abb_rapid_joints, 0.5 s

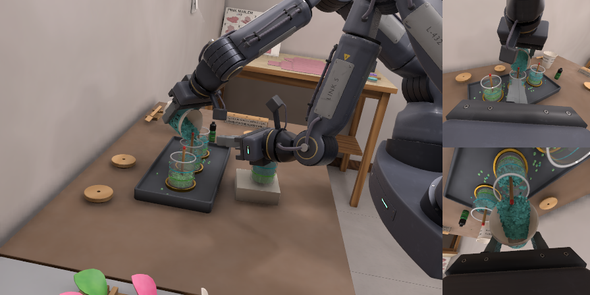R joints -16 60 6 73 -76 58 -76, 660 -108 131, 48 -40 -78, 64 77 0, 54. L joints -45 66 -34 121 -8 -70 14, 531 -14 126, 84 -48 -27, -50 -87 -1, 0. Torso joints 556. Base. Camera 454 824 462, 9 -92 -39, -98 -14 12
T_ROB_R: MoveAbsJ [-16.3,60.2,6.3,73.1,-75.8,58.0,-76.4], vmax, fine, tool0;
T_ROB_R: g_MoveTo 53.6;
T_ROB_L: MoveAbsJ [-44.6,66.3,-34.2,121.5,-8.1,-69.6,14.0], vmax, fine, tool0;
T_ROB_L: g_MoveTo 0.0;
Set_torso [555.9];
Set_base [0.0,0.0,0.0];

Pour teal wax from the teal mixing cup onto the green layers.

T_ROB_R: MoveAbsJ [-13.9,60.7,8.4,69.8,-70.9,58.3,-82.5], vmax, fine, tool0;
T_ROB_R: g_MoveTo 51.1;
T_ROB_L: MoveAbsJ [-44.6,66.3,-34.2,121.3,-8.1,-69.5,14.0], vmax, fine, tool0;
